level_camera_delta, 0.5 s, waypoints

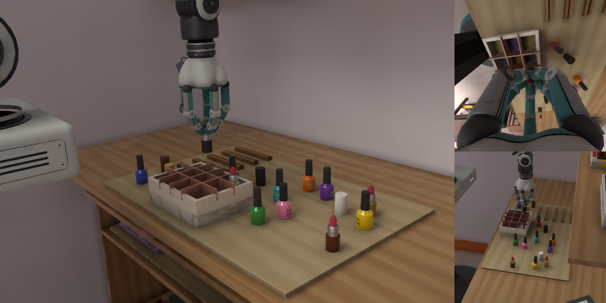R -58 242 954, 0 100 0, 92 0 -40, 9, tips 0 -13 146, 12 -4 145, 8 10 146, -7 10 146, -11 -4 146. Base. Camera 1270, -1 30 95, 100 5 0

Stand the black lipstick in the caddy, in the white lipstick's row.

R500514500500500500491t500504497i495503497m496495496r503494497l507501496 B500500500
